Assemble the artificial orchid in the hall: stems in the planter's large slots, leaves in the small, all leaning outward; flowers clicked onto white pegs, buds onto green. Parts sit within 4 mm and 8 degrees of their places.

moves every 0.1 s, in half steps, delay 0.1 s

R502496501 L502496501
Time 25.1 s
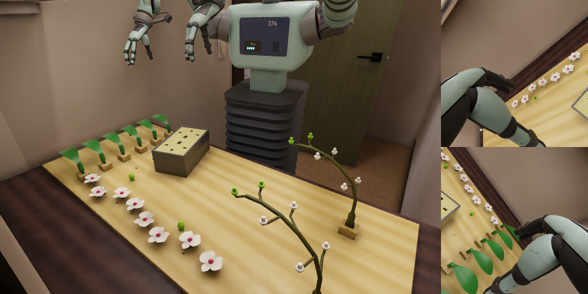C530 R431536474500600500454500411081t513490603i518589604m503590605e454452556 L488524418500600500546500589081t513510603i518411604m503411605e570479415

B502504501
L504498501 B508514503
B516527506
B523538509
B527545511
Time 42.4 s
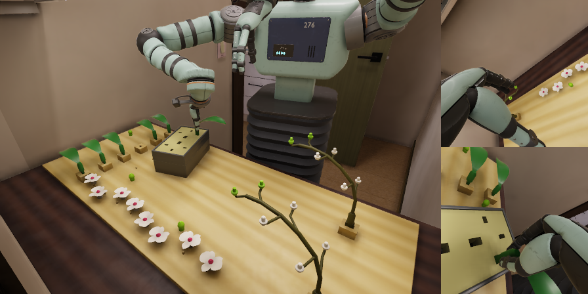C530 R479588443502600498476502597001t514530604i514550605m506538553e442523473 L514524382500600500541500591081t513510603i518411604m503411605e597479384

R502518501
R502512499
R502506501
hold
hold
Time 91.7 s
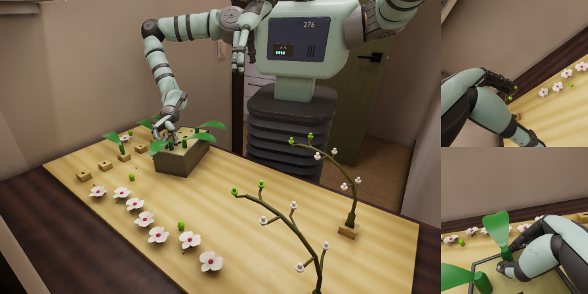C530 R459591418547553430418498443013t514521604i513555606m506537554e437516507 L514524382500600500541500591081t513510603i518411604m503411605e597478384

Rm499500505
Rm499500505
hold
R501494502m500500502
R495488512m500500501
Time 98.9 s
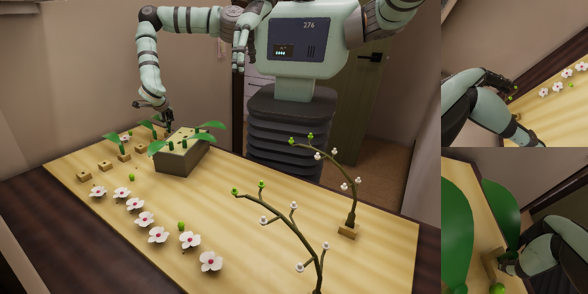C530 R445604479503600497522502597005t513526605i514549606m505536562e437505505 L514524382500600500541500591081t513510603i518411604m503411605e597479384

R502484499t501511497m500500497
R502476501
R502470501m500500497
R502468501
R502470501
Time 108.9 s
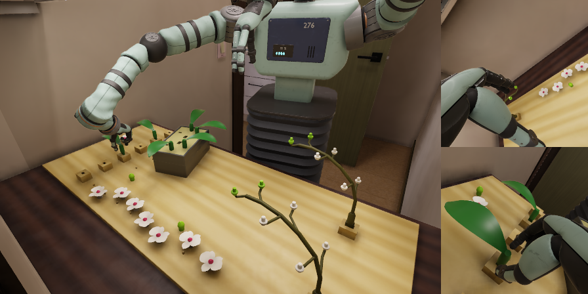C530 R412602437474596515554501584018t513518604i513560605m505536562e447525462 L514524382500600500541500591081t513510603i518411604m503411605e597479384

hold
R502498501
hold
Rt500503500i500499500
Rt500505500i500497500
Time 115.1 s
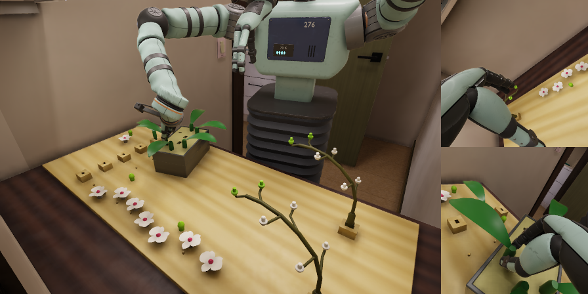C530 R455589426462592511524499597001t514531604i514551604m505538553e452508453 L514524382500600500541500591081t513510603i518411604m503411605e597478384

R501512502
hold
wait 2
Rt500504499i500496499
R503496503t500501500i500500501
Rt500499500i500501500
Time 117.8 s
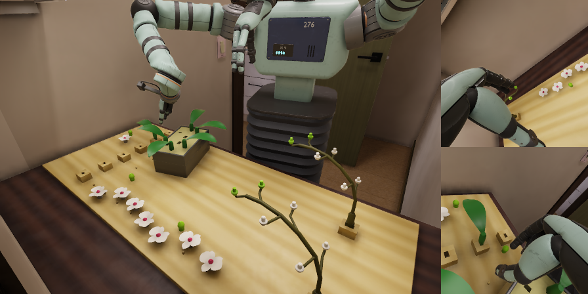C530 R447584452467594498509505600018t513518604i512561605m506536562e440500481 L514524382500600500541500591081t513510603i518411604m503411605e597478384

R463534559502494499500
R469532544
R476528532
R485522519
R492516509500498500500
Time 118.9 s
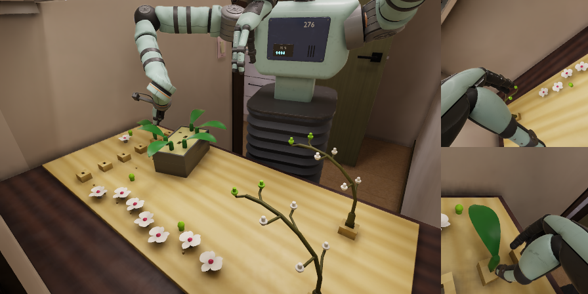C530 R437595466468595498504504600018t513518604i512561605m506536562e437505494 L514524382500600500541500591081t513510603i518411604m503411605e597478384

R492526500
R492530500
R494524502
R496514501
R500506500
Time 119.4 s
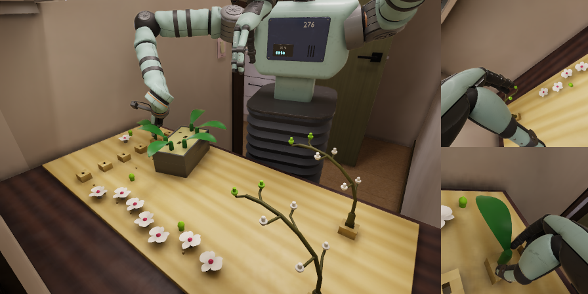C530 R435602465468595498505503600018t513518604i512561605m506536562e437510491 L514524382500600500541500591081t513510603i518411604m503411605e597478384

hold
R502496501
Rt499503500i500499500
Rt499505500i500497500
Rt500505500
Rt500504500i500497500
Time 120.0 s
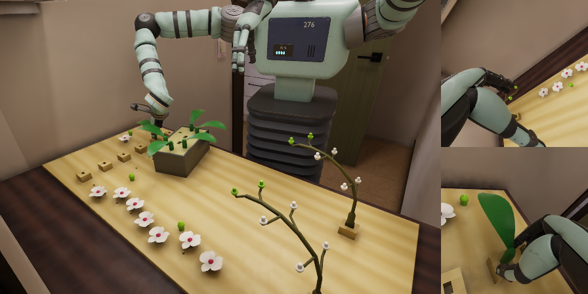C530 R434604465468595498505504600015t512520604i513560605m506536562e437511491 L514524382500600500541500591081t513510603i518411604m503411605e597478384

Rt500504500i500497500
Ri500497500
Rt500503500i500497500
Rt500504500i500497500
Rt500504500i500497500
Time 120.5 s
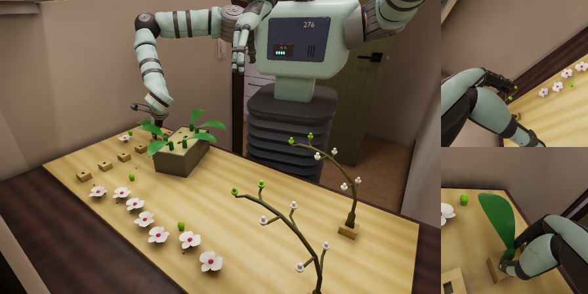C530 R434604465468595498505504600007t513526604i513556605m506536562e437511491 L514524382500600500541500591081t513510603i518411604m503411605e597478384

Rt500504500i500497500
Rt500499500i500497501
Ri500496501
Rt500504499i500499499
Rt501509498i501495498m500500498
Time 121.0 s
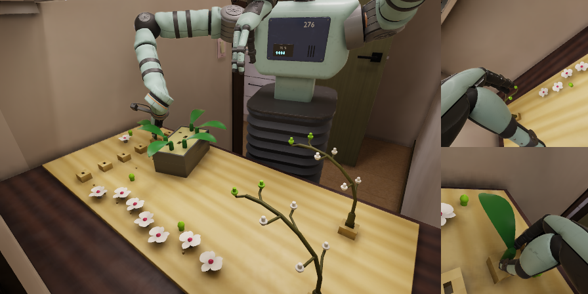C530 R434604465468595498505504600005t512527605i513552606m506536562e437511491 L514524382500600500541500591081t513510603i518411604m503411605e597478384

Rt501514496i501493496m500500497
Rt501512496i501491497
Rm500500497
R502490501i502490497m500500497
R502482501t501510497
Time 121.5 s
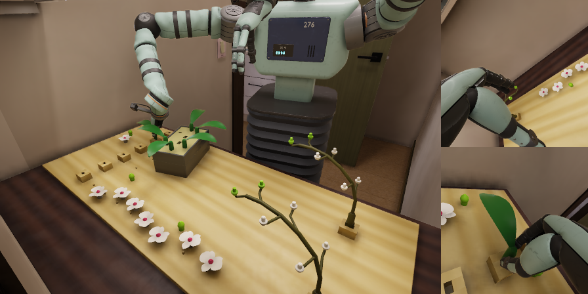C530 R434604465468595498505504600002t513530604i513552605m506537559e437511491 L514524382500600500541500591081t513510603i518411604m503411605e597478384

R502474501m500500497
R503470503
R503468503
R502470499t501509497m500500498
R502482499
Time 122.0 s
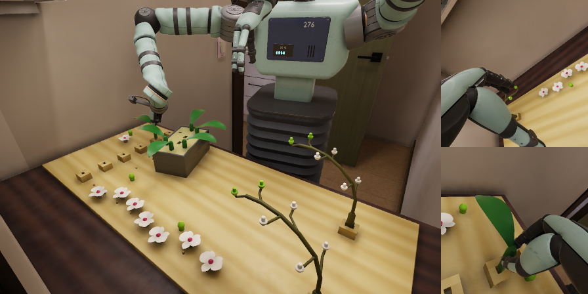C530 R434597465468595498505504600001t513531604i514552605m506537556e437507494 L514524382500600500541500591081t513510603i518411604m503411605e597478384

R502492501
Rm500501498
hold
R502494501
R510484497502498501500
R519470493502496501500
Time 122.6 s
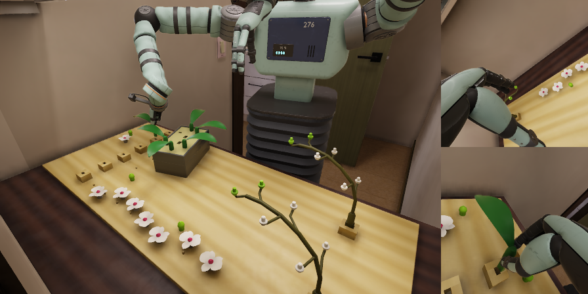C530 R434595465468595498505504600001t513531604i514552605m506538553e437506494 L514524382500600500541500591081t513510603i518411604m503411605e597478384

R535458484504492501500e502480477
R551452473505488503500
R566450462506484505500
R575452456506480505500
R577460455504480505500
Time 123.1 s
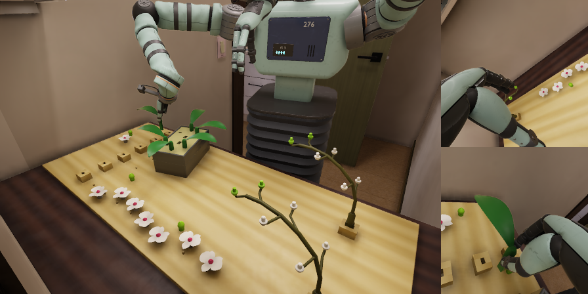C530 R445585459466594499496500600001t513531604i514552605m506538553e438501487 L514524382500600500541500591081t513510603i518411604m503411605e597478384

R571472459504480505500
R560486468503482503500
R547498476501486502500
R529508485499490502500
R513514496
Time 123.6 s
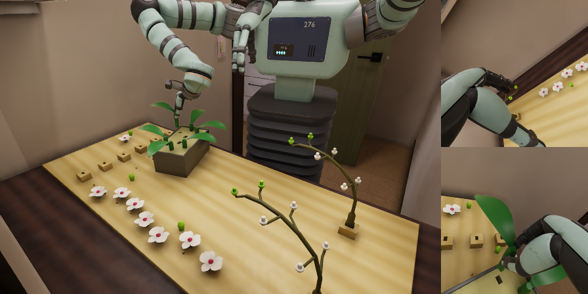C530 R462580449463593495478497598001t513531604i514552605m506538553e444499469 L514524382500600500541500591081t513510603i518411604m503411605e597478384

R504508501500498500500
hold
hold
hold
R503500497
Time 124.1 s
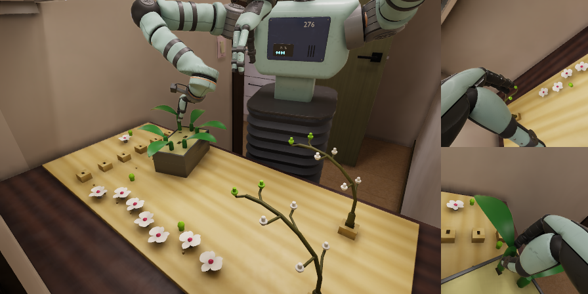C530 R463582448462592494476497597001t513531604i514552605m506538553e444501466 L514524382500600500541500591081t513510603i518411604m503411605e597478384

R503504495502502499500
R502506499
R501504504500502500500
R502504506
R502506506
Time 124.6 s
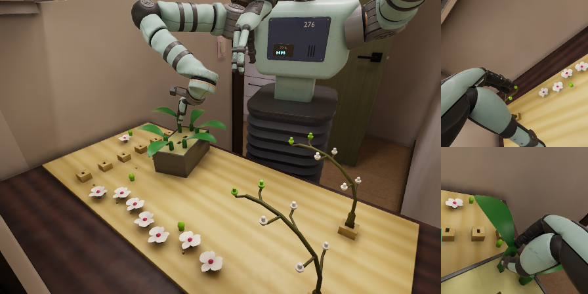C530 R463584448463593495477496597001t513531604i514552605m506538553e445502466 L514524382500600500541500591081t513510603i518411604m503411605e597478384

R503508503t502508498
R504510499
hold
hold
hold
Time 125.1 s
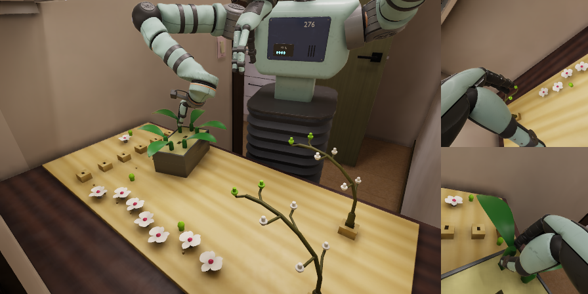C530 R463586448462593495477496597001t514531604i514551605m506538553e445504465 L514524382500600500541500591081t513510603i518411604m503411605e597478384

R501508502
R501516502
R502522501
R502524501
R502518501
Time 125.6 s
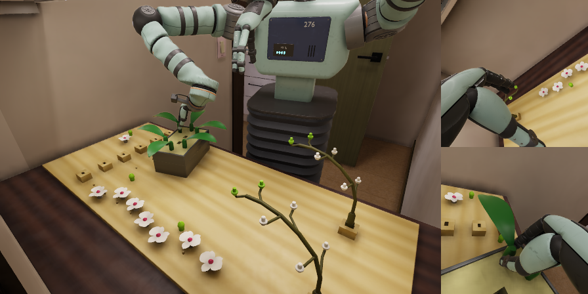C530 R463590448462593495477496597001t514531604i514551605m506538553e445507465 L514524382500600500541500591081t513510603i518411604m503411605e597478384

R502510501
R501504502
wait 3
Rt500504499i500495499
R502498501t500499500i500499500
Ri500501500
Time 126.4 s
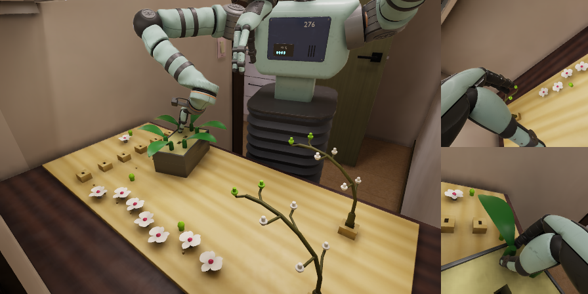C530 R463592448462593495477496597002t514530604i513552605m506538553e445509464 L514524382500600500541500591081t513510603i518411604m503411605e597478384

Rt500498500i500502500
Rt500498500i500502500
R502496499t500497500i500503500
Rt499490500i500508500m500499504
R502496501i500508500m500500505
Rm500500505
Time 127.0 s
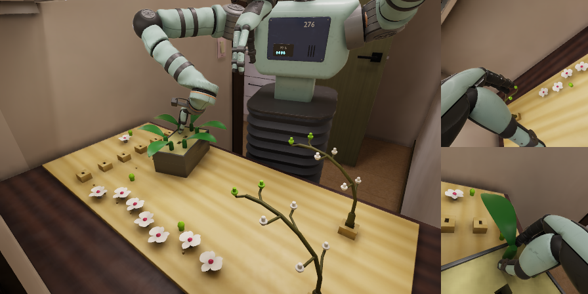C530 R463592448463593495477496597012t514524605i513558605m506537554e445509464 L514524382500600500541500591081t513510603i518411604m503411605e597478384

Ri499501500m500500505
Rm500500504
R504494501m500499504
R509484502
R515470500
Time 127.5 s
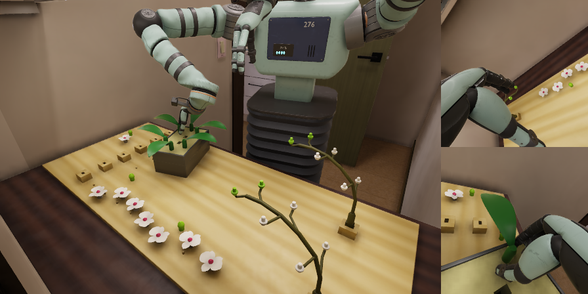C530 R463591448462593495477496597018t513519605i512561605m506537561e445509464 L514524382500600500541500591081t513510603i518411604m503411605e597478384

R517452493
R514442483
R496448456
R476460430
R462472419
